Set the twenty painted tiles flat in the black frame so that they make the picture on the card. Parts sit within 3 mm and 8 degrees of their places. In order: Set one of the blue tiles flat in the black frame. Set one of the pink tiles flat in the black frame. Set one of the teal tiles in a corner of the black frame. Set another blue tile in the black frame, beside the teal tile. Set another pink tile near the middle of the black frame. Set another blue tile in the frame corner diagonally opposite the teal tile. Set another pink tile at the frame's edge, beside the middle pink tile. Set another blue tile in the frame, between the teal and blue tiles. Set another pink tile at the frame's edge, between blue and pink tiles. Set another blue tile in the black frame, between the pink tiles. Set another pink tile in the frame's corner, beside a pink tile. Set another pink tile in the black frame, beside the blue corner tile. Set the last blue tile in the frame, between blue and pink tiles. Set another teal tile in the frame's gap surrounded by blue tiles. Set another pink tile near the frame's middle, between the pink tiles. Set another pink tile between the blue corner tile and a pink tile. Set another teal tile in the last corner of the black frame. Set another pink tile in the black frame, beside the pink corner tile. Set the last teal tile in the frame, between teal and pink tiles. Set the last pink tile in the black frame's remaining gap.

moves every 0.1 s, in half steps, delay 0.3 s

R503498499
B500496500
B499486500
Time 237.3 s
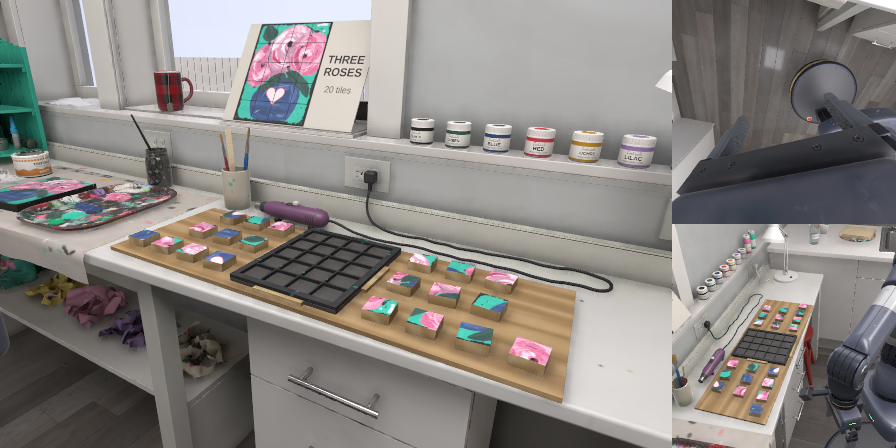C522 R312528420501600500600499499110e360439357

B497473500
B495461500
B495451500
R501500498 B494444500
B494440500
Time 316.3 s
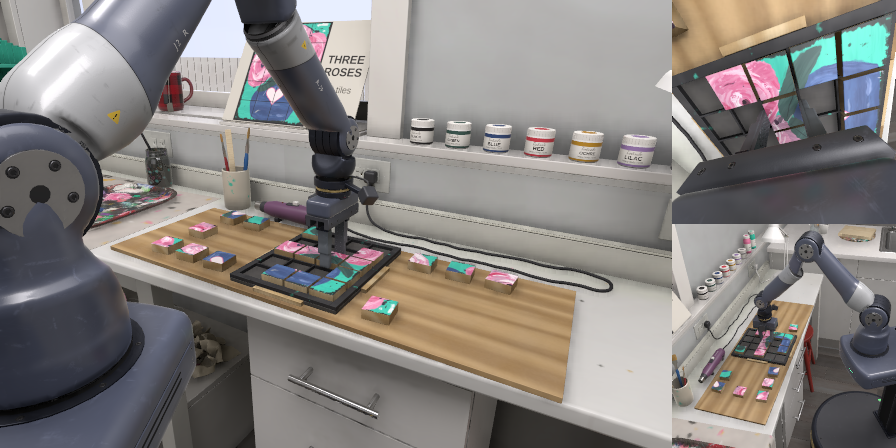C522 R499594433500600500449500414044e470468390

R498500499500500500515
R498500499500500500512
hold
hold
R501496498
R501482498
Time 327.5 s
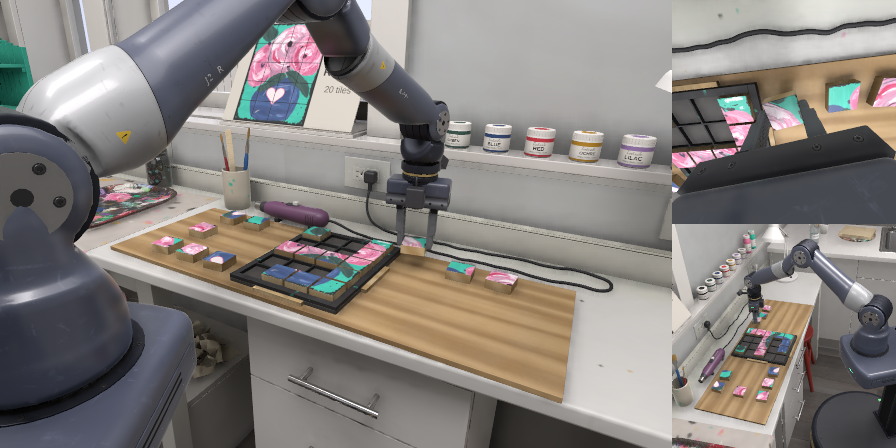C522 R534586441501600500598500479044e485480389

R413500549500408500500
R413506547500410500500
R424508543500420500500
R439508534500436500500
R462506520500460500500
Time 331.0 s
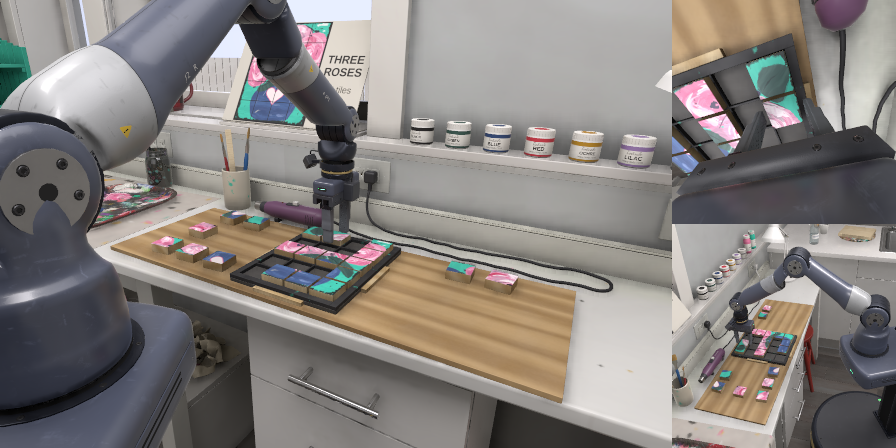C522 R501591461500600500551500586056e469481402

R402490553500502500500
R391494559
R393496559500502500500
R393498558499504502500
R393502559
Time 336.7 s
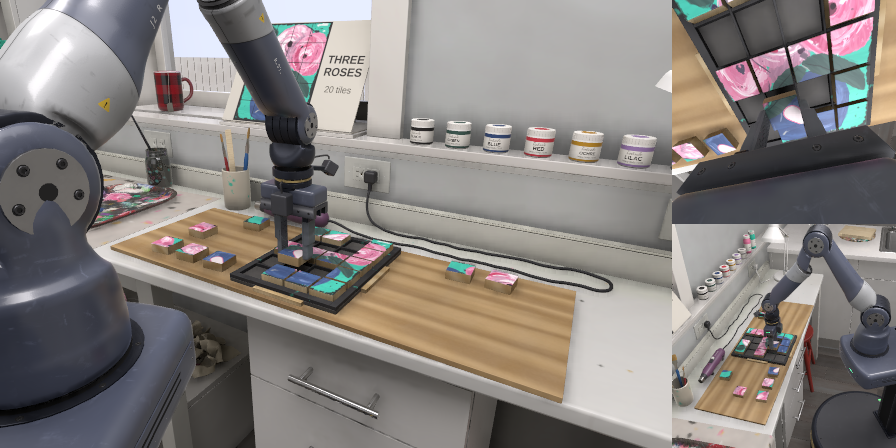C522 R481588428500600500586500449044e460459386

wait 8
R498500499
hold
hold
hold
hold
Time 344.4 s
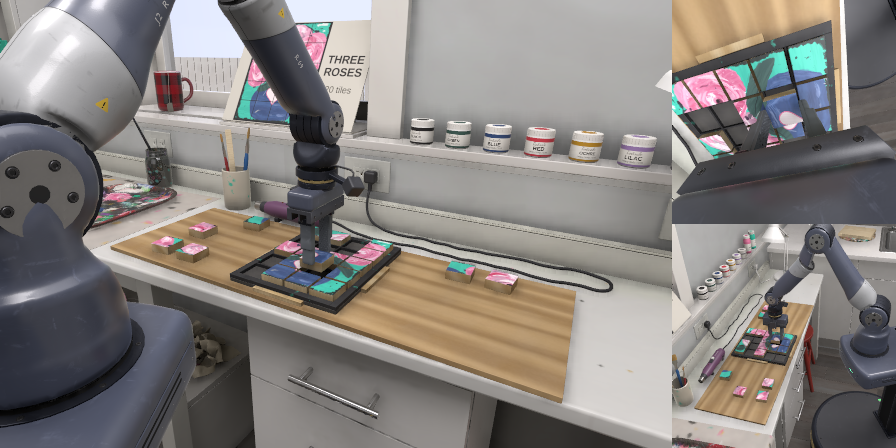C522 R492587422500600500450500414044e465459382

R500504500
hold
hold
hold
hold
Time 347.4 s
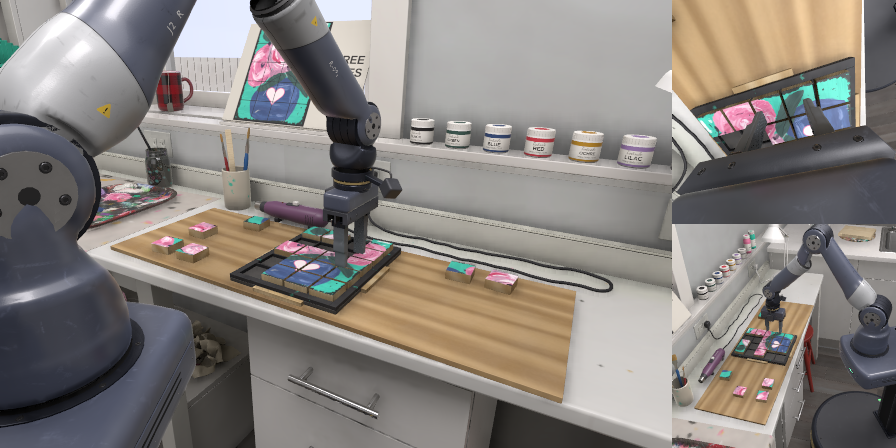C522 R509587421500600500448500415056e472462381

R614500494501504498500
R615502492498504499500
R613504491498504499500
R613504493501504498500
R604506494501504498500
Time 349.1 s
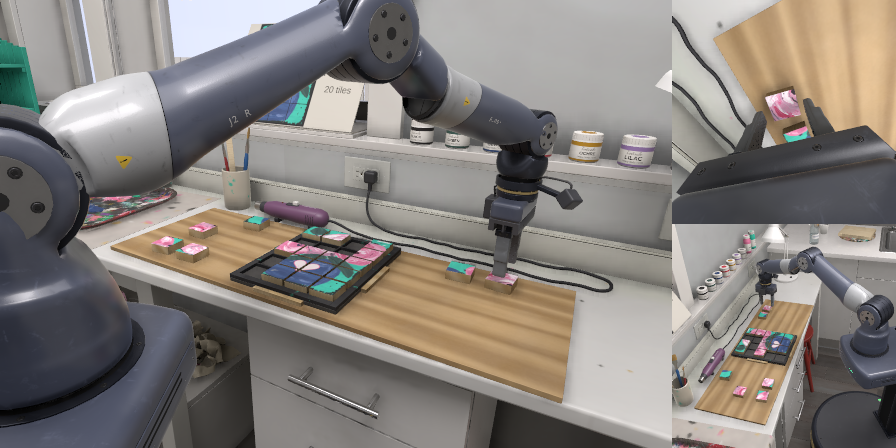C522 R573589417500600500441500419056e506498377

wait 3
R497508501500502500500
R496520500
R496526500
R498524499
R498516499
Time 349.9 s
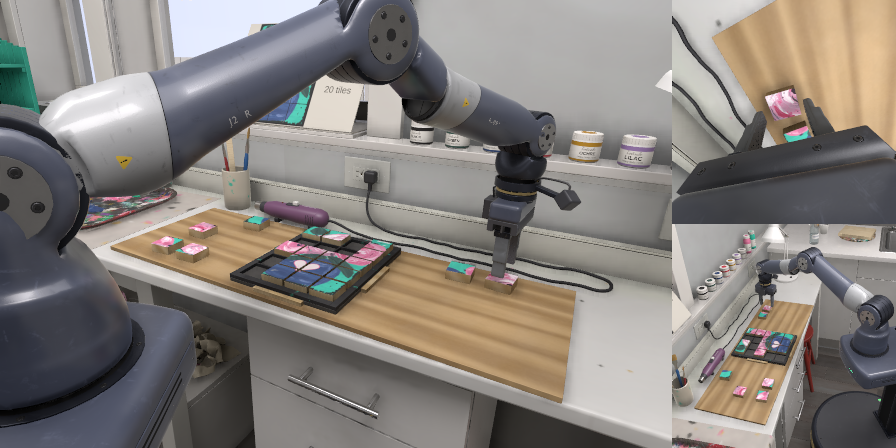C522 R573591417500600500441500419056e506499377

R498506499500500500460
R498502499500500500460
R498500499500500500460
R498498499501500498490
R498496499501500498490
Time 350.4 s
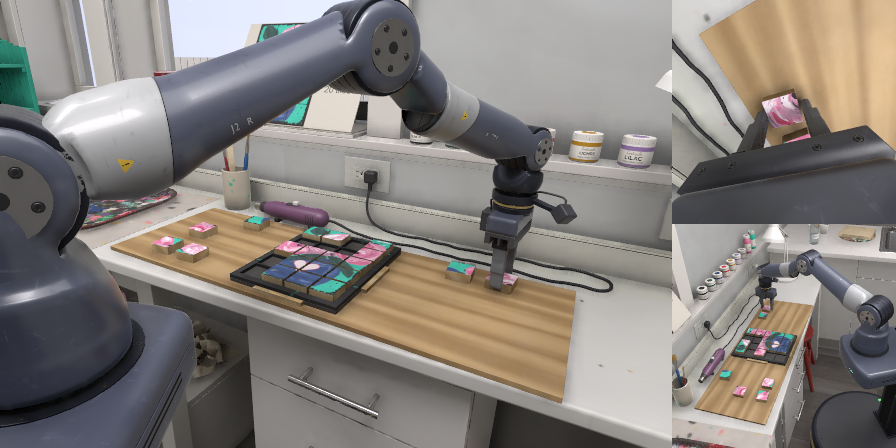C522 R572595418500600500441500419045e506501378

R498480499500500500490
R496462500500498500500
R474458508500486500500
R448466518500470500500
R418474531500450500500
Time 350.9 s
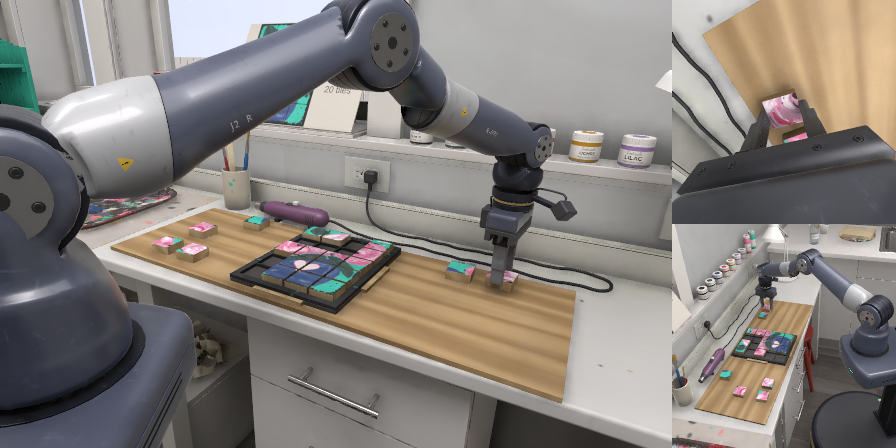C522 R572592418500600500441500419044e506500378

R396482541500436500500
R386490544500432500500
R384494545500432500500
R384498545499432502500
R386498544499432502500
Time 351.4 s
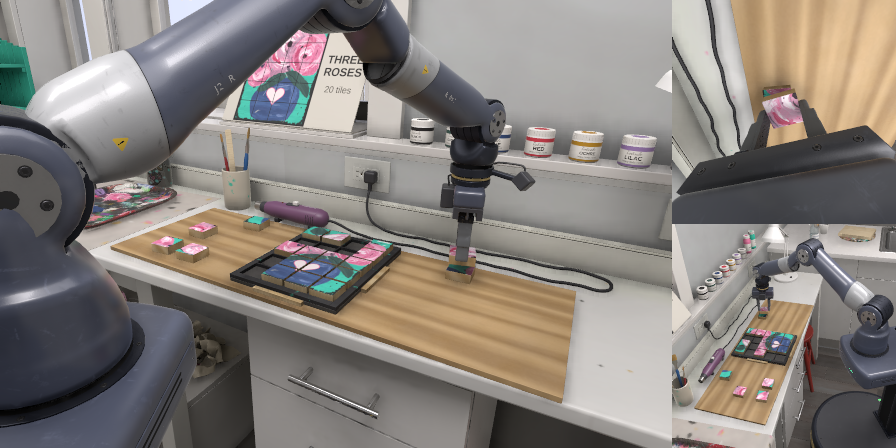C522 R550585427500600500486500401044e493482382

R388500544500432500500
R388502544500432500500
R386504545500432500500
R389506543500434500500
R402506538500442500500
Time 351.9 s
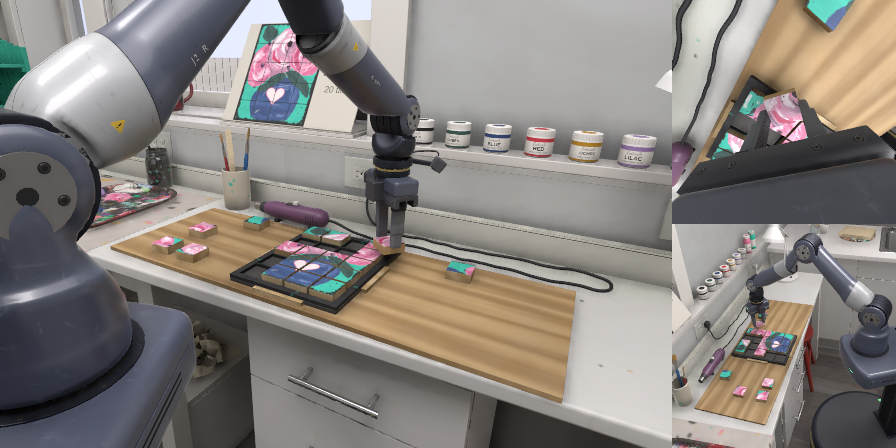C522 R518586440500600500550500413044e477473389

R423506529499454502500
R451504517501470503500
R474502508502484501500
R490508502
R497514501
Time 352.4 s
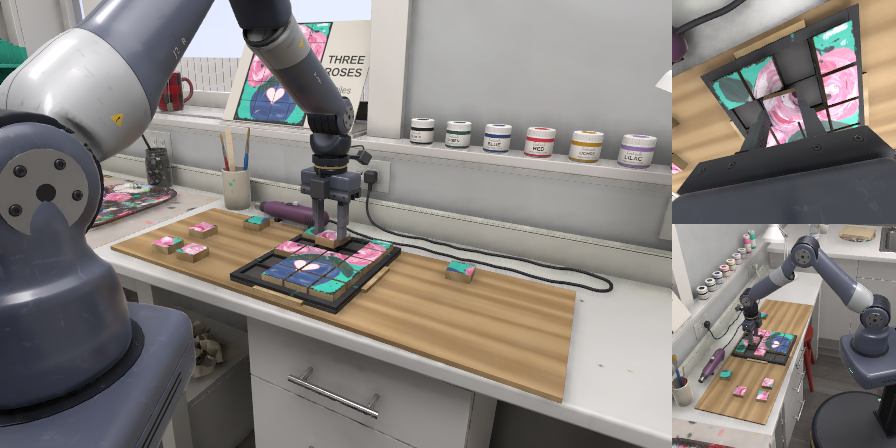C522 R495588449500600500585500447044e466471395

R500514500500500500500
R501508498
hold
hold
hold
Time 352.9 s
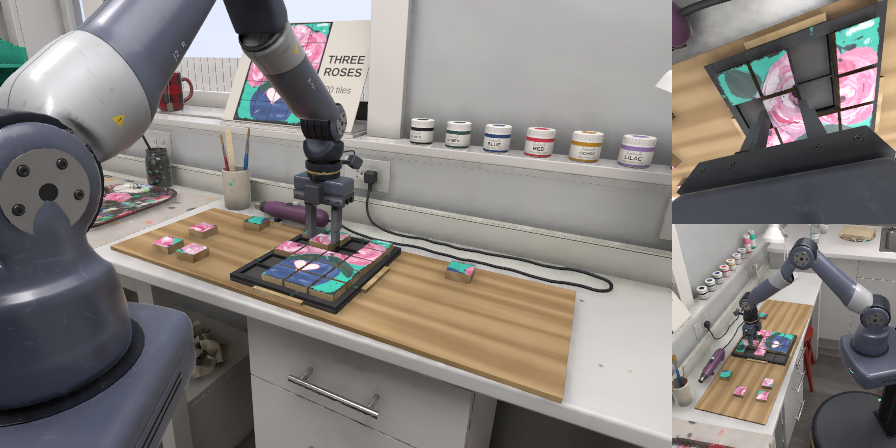C522 R494590450500600500586500449044e466472396

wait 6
R501502498
hold
hold
hold
hold
hold
R502500496
R500498496
R500502496
R499506497
R501510498
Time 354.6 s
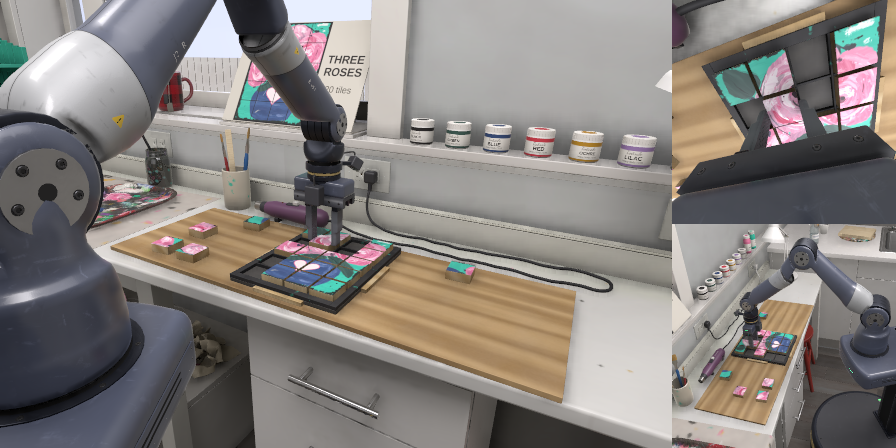C522 R494591449500600500586500449044e466472396

R500508500
hold
hold
R501504498500500500514
R501504498500500500512
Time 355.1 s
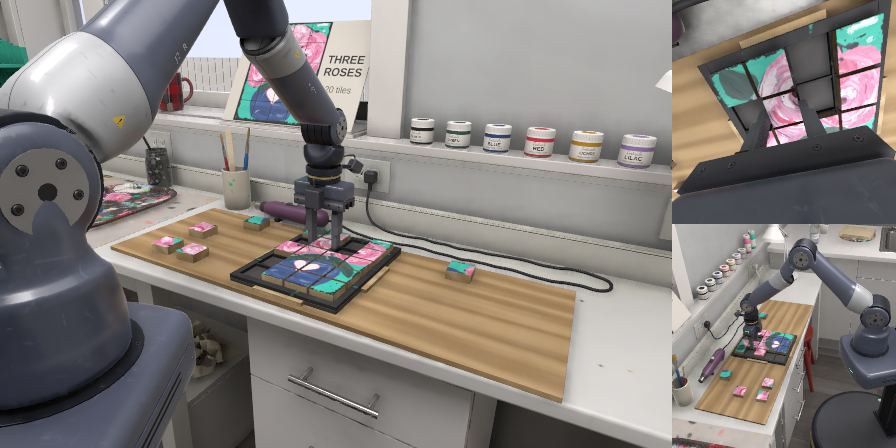C522 R494592449500600500586500449044e466473397

hold
R498498499
R498488499
R498474499
R487470499500498500500
R463478499
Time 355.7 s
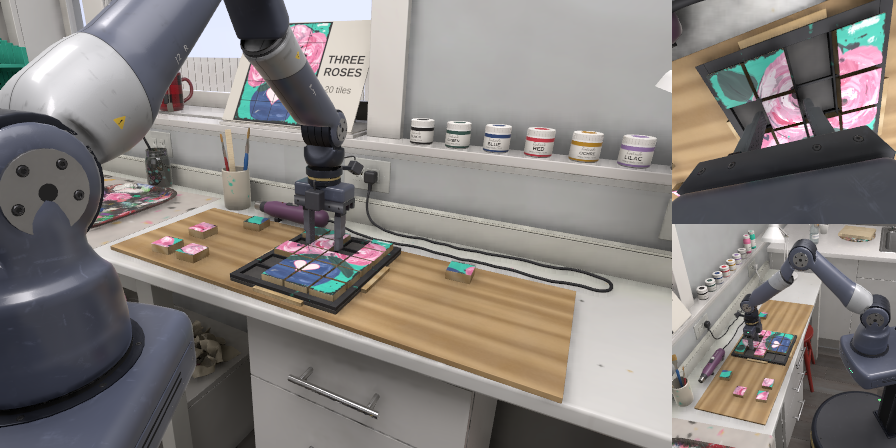C522 R494593449500600500586500449056e466473397

R431486502500498500500
R404492505500498500500
R388496505500496500500
R384496505
R385496503499496502500
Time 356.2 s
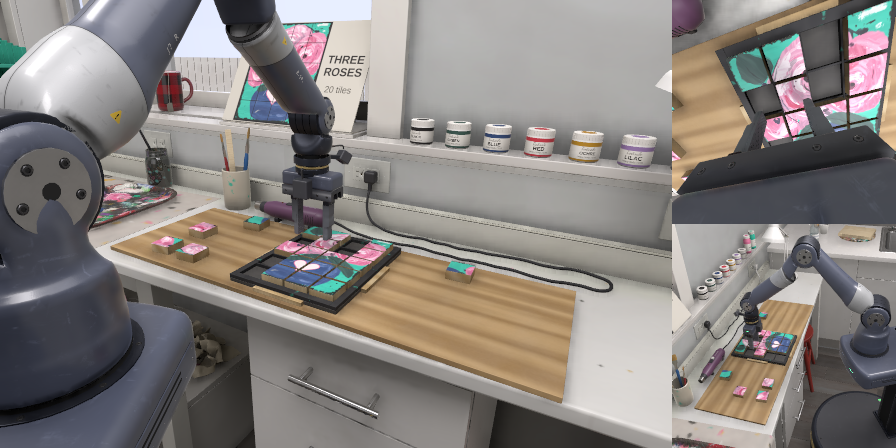C522 R483587450500600500587500450056e458467396

R384498505
R385500503502496501500
R384500505502496501500
R386502504499496502500
R384506505
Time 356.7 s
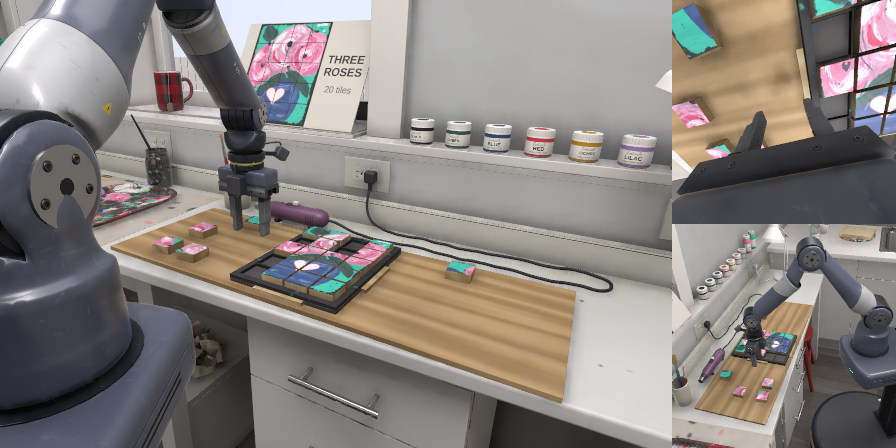C522 R455587452500600500588499453056e444464397

R393506505501498503500
R409506503502496501500
R436504502
R462502501
R486500498499500502500
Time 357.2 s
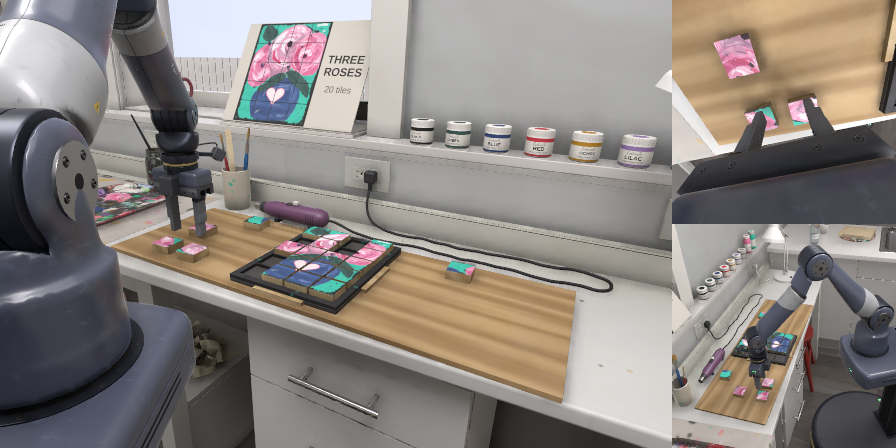C522 R423588454500600500590500456056e427465398

R496500498
hold
hold
hold
hold
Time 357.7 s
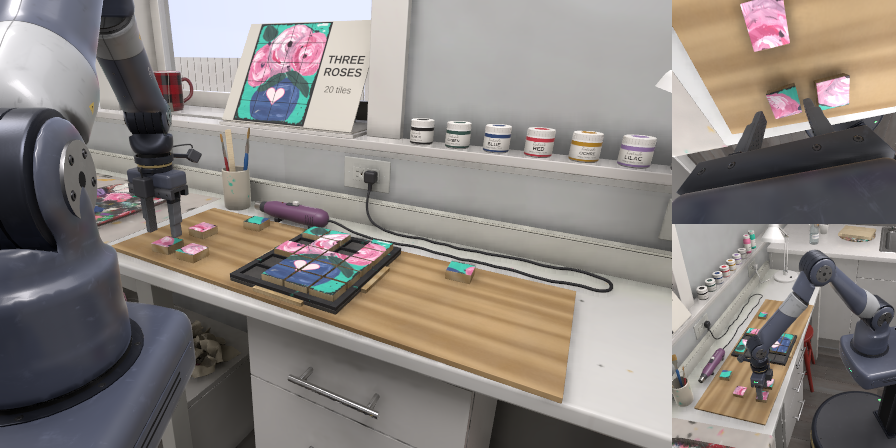C522 R413589454500600500590500457056e421466399

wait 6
R504508500
R507518499
R505520498
R503516499
R500510500
R501506498500500500460
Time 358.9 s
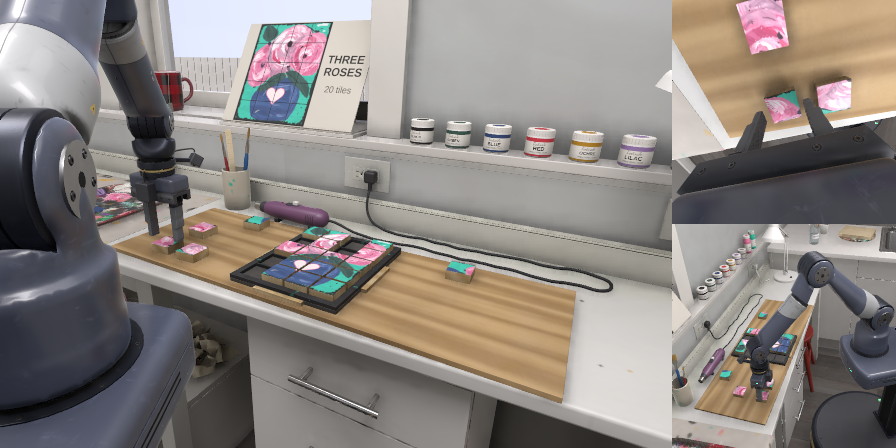C522 R414592454500600500590500457056e422467400

R501502498500500500460
R501500498502500501460
R501498498502500501460
R501498498500500500490
R501498498500500500490
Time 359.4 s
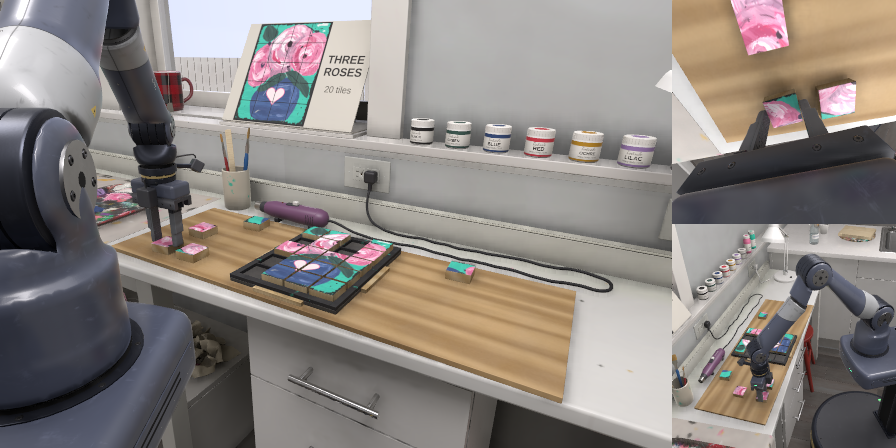C522 R414594454500600500590500457044e422469402

R501496498500500500490
R501480498
R504462500500496500500
R527458499500484500500
R555466500500468500500
R585476501500450500500
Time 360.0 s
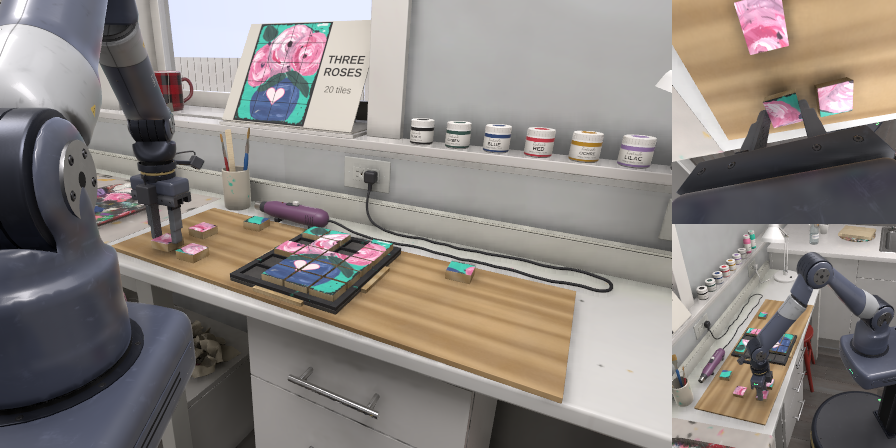C522 R414590455500600500591500458044e422467400

R609484500501434498500
R619490503501428498500
R621494503501426498500
R619500503499428497500
R620502501499428497500
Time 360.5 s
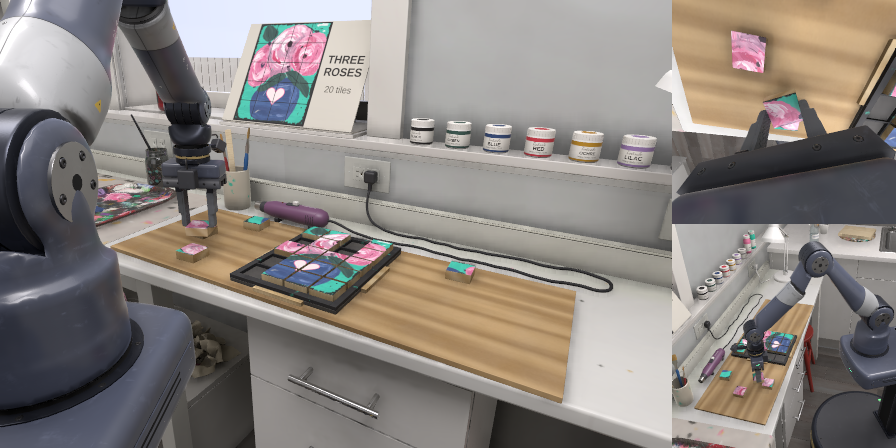C522 R435584455500600500600500500044e432463397

R619504503501426498500
R616506501501428498500
R600506501501438498500
R579508500501450498500
R550506500501468498500
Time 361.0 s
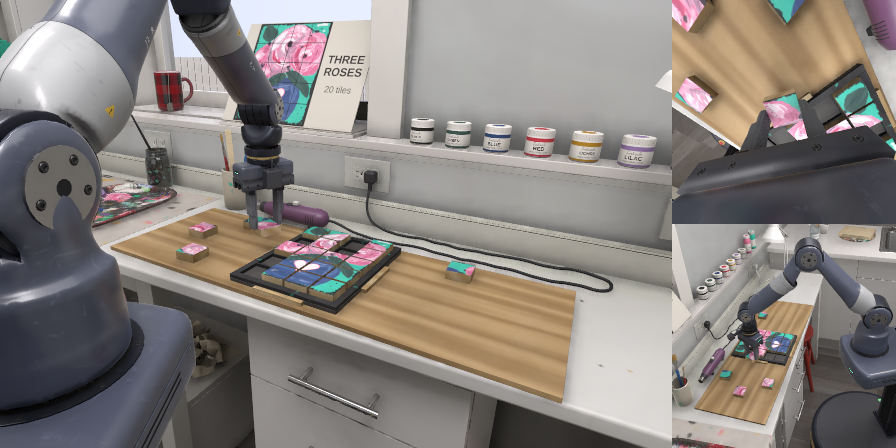C522 R471585456500600500572500569044e453467398

R526504501500484500500
R511508500500492500500
R503514499
R499512497
R499508497
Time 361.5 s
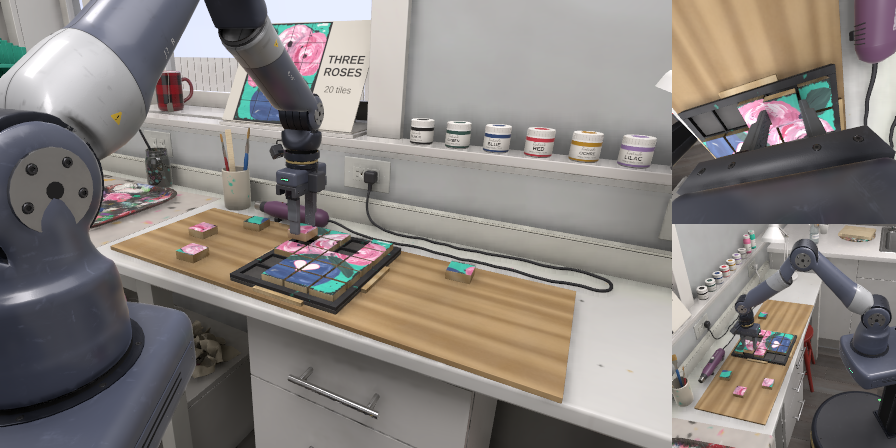C522 R484587456499600500551500586044e460471398

hold
hold
hold
hold
hold
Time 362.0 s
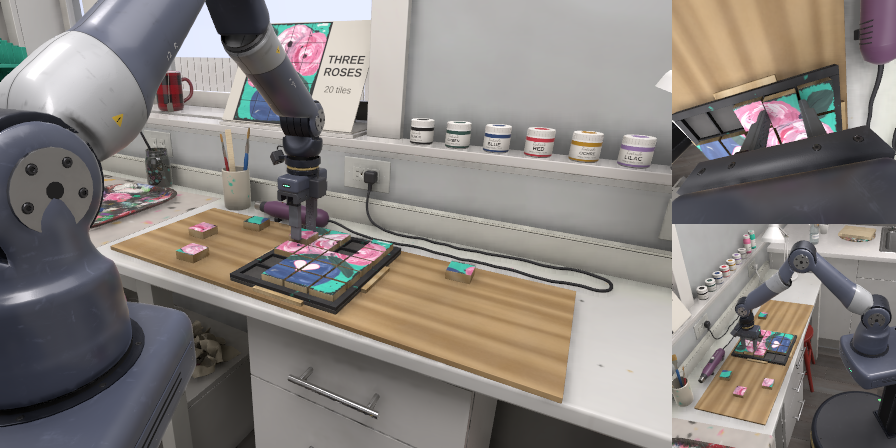C522 R484590456500600500550500586044e460472399

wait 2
R501502498
hold
R501504498500502500500
R499506497
R499506497
hold
R500500500
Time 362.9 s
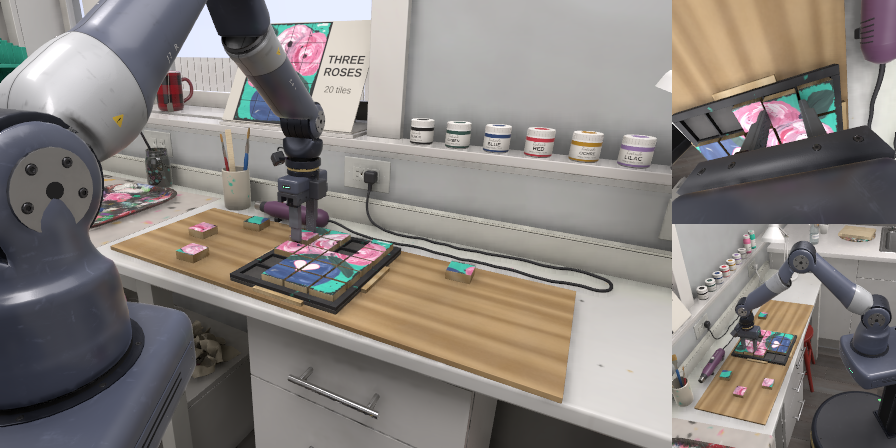C522 R484591456500600500551500586044e460473400

hold
hold
hold
R499500497500500500514
R499500497500500500512
hold
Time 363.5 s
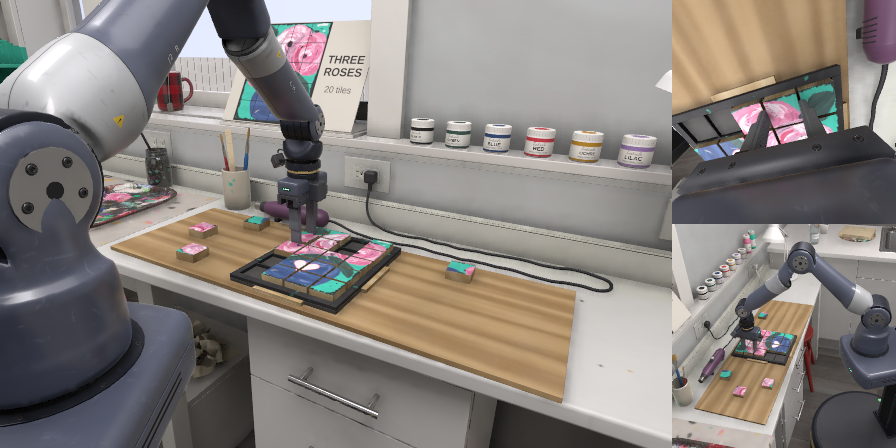C522 R484591456500600500551500586044e460473400

R501498498
R501492498
R501482498
R490478509501498498500
R473480525
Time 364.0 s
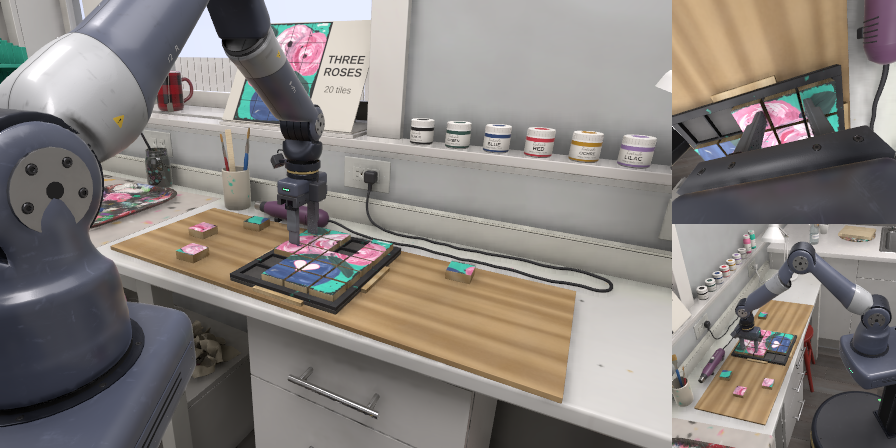C522 R484591456500600500551500586056e460473400

R450486548500496500500
R432490570500494500500
R420496582500494500500
R417500583500492500500
R425504576502492501500
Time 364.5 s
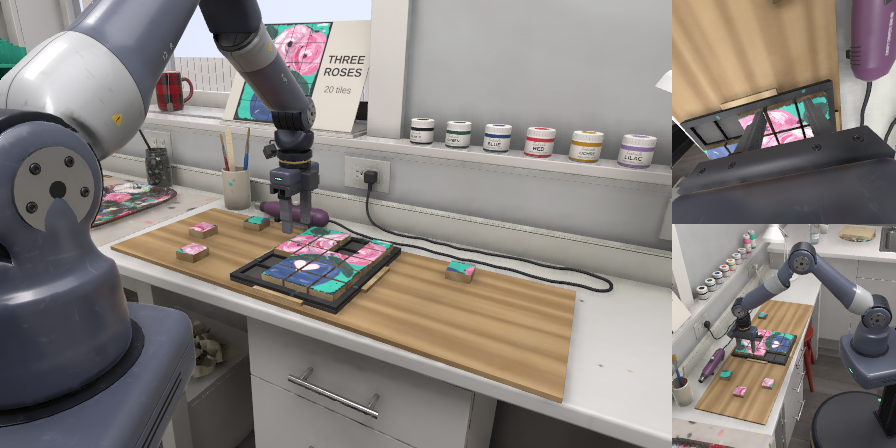C522 R476587464500600500549500587056e454475403

R437506564502494501500
R453508547
R473506527
R489502510
hold
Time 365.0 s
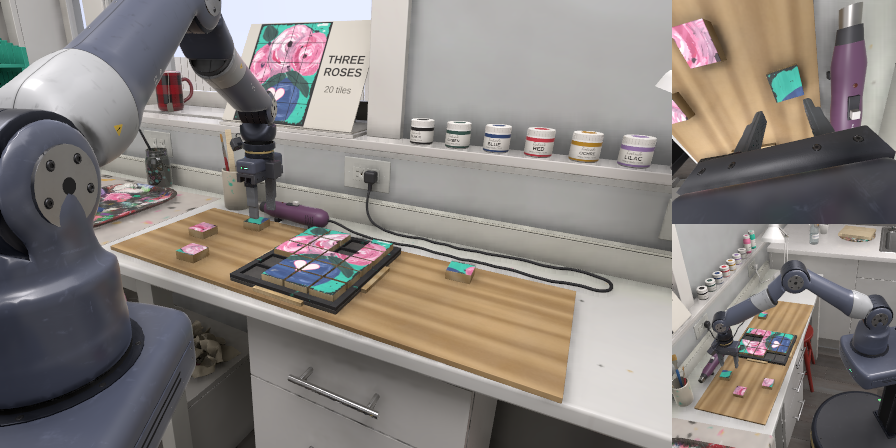C522 R458588483501600500544500590056e445485412

hold
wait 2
R501498498500498500500
hold
hold
R500510500
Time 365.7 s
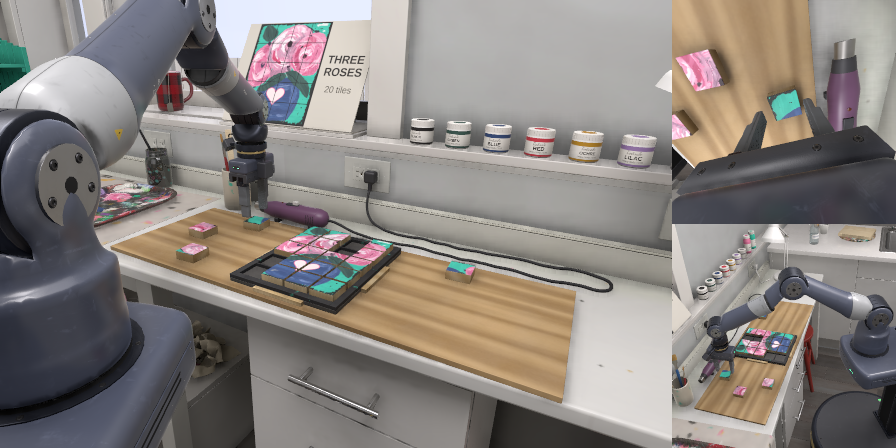C522 R454589487500600500544500590056e443488414

R502522501
R502528501
R501526498
R499518497
hold
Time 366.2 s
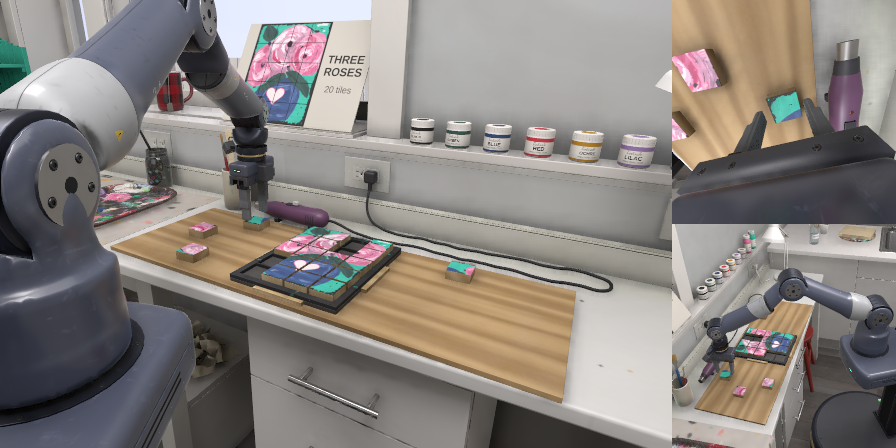C522 R454591488500600500543500590056e443490415

R500500500
R501500498500500500460
R501500498500500500460
R501498498500500500460
R501498498500500500490
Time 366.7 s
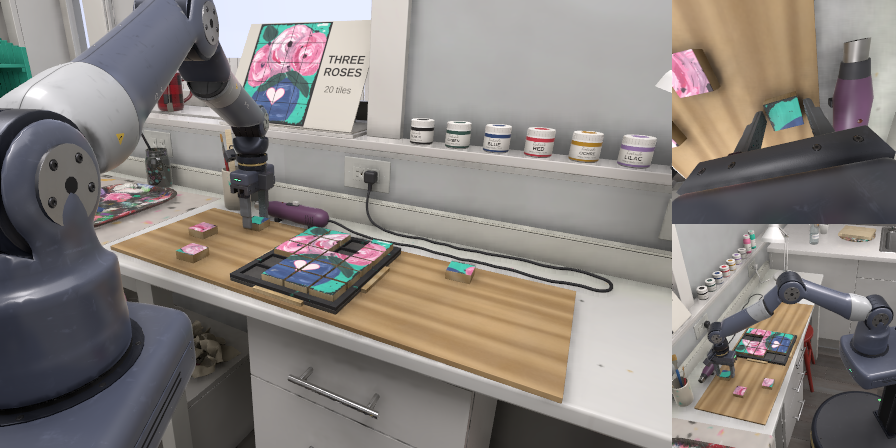C522 R454596488500600500543500590055e443493416

R501494498502500501490
R501478498502500501490
R501462494
R504458476
R509464451497502501500
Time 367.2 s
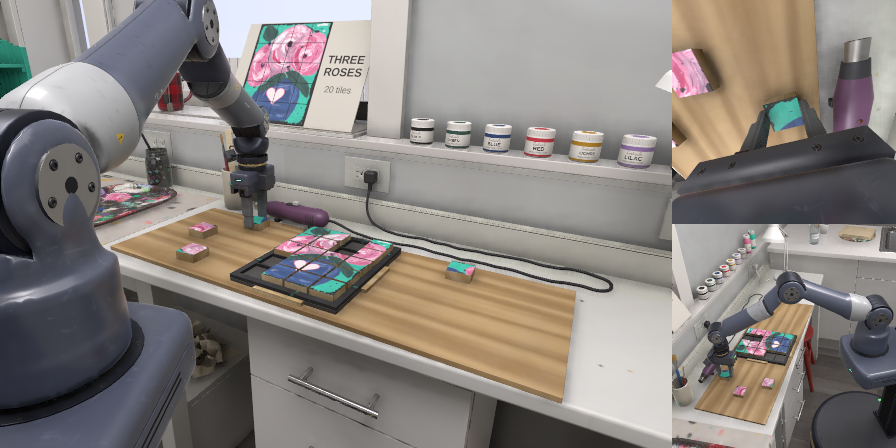C522 R454595488500600500543500590044e443492416

R513474422497504501500
R518482401500504500500
R520490391500504500500
R519496388500504500500
R519500393498504499500
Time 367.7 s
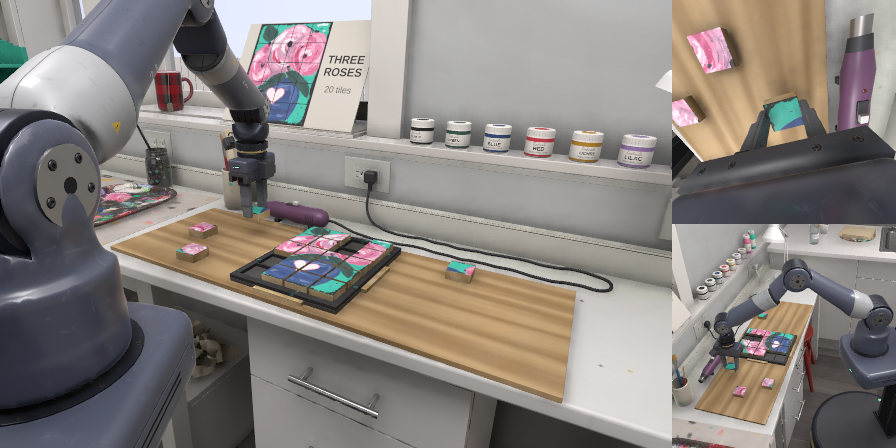C522 R455587478500600500544500590044e444479409

R520500391498504499500
R518504390498506499500
R517506394
R515508406500504500500
R514508425
